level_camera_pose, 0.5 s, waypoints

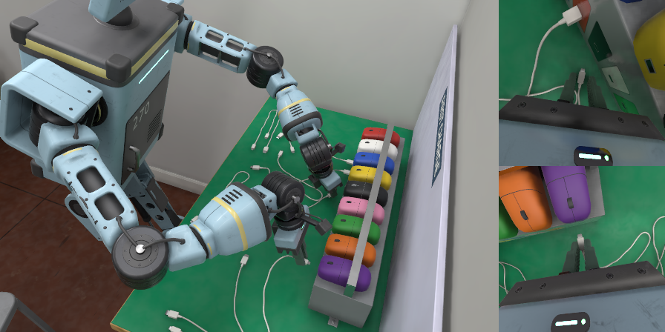R 145 793 554, 29 95 -12, -38 0 -93, 11. L 279 889 873, 38 91 20, 46 0 -89, 22. Base. Camera 917, 2 67 74, 100 -3 0
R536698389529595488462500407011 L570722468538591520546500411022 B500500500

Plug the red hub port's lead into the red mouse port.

R541697387529595488462500408000 L569726468538591520547500412022
